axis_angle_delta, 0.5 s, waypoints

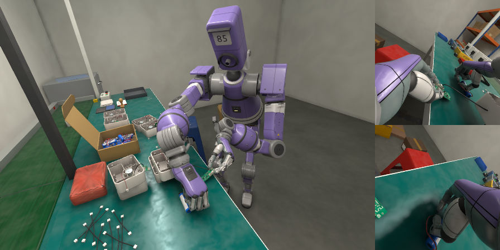R 747 13 3, 14 -10 -98, 39 92 -4, 3, tips 18 33 107, 18 60 108, 6 43 74, -10 40 66. L 585 19 29, 83 -42 -37, -45 -89 1, 7, tips 16 -42 124, 15 -76 126, 5 -54 123, -10 -40 66. Camera 1087 201 479, -79 -42 -45, -42 90 -9

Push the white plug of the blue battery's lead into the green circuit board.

right position: 0.0 -0.1 -0.1; rotation: -1.00 -0.07 -0.02 2.7; gripper: 0.3; thumb: -0.1 0.0 0.0; middle: 0.0 0.0 0.0; ring: 0.0 0.0 0.0
left position: 0.0 0.0 0.0; rotation: -0.17 0.72 0.68 0.1; gripper: 0.0; thumb: 0.0 -0.7 -0.2; index: 0.0 0.4 0.0; middle: 0.0 0.1 -0.1; ring: 0.0 0.0 -0.1
